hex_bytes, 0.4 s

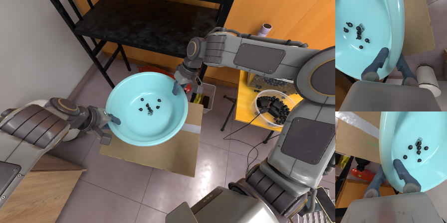R 41 429 285, -31 93 -20, -79 -37 -50, 10. L -194 428 144, 30 93 19, -79 36 -50, 11. Base. Head -32 66. Camera 664, 0 91 41, 100 0 0

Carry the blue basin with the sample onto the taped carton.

814664B89800800800FFF818910BD1800800800FE4800800800800800
